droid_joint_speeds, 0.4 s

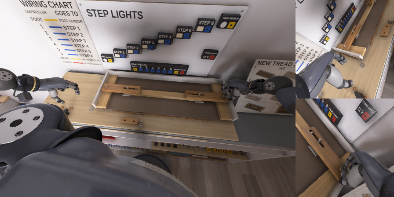R joints 70 45 -79 81 81 -48 -7, 638 -207 962, 0 0 -100, 77 64 0, 10, tips 18 29 107, 18 63 108, 6 44 68, -10 41 60, -22 40 55. L joints 75 136 -98 121 119 -40 -48, 225 526 1017, 0 0 -100, -96 26 0, 62, tips 15 -8 125, 23 -85 126, 7 -85 126, -10 -40 66, -21 -39 60. Torso joints 769. Base. Head 26 56. Camera 114 31 1469, 50 25 -83, 44 -90 0

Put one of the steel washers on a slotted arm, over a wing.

[-0.03, -0.01, 0.00, -0.02, -0.01, 0.03, -0.01, 0.93, 0.000, 0.000, 0.000, 0.000, 0.000, 0.000, 0.000, 0.000, 0.000, 0.000, 0.000, 0.000, 0.000, 0.000, 0.000, 0.00, 0.00, 0.00, 0.00, 0.00, 0.00, 0.00, 0.36, 0.000, 0.000, 0.000, 0.000, 0.000, 0.000, 0.000, 0.000, 0.000, 0.000, 0.000, 0.000, 0.000, 0.000, 0.000, 0.000, 0.000, 0.000, 0.000, 0.00, 0.00]
